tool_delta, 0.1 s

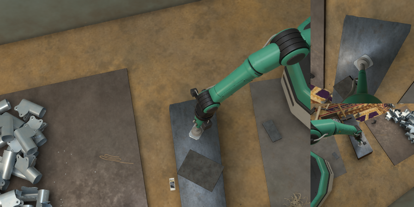R -43 1512 515, -20 98 -7, 88 21 43, 0. Camera 1598, -13 91 39, 99 14 0

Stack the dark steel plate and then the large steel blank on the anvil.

R501499501500500500500
